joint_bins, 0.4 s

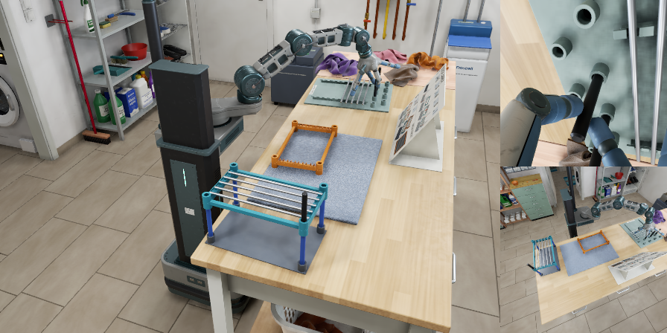R joints 56 -8 51 48 1 56 -89, 565 -608 979, 27 -33 -90, 77 64 0, 13, tips 0 -14 158, 124 0 138, 0 18 157, -124 0 138. Torso joints 574. Base. Camera -1464 -903 1812, 75 36 -55, 41 -91 -4

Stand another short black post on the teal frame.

128 128 128 128 128 128 128 0 128 140 121 125 128 130 128 110 117 130 128 130 128 128 128 128
